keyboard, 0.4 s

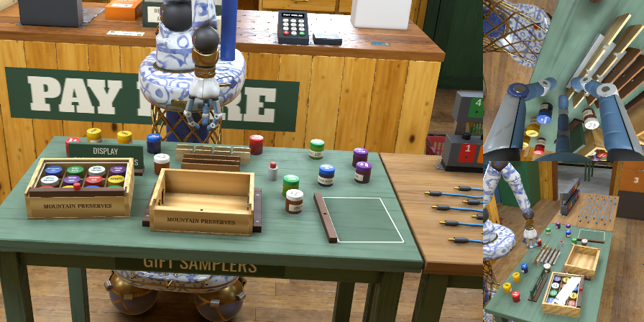R -81 669 1641, 0 100 1, -7 1 -100, 27, tips 0 -22 146, 19 11 146, -19 11 146. Base. Camera 760, 2 43 90, 100 -4 0

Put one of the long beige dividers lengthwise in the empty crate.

B 49 13 2.9
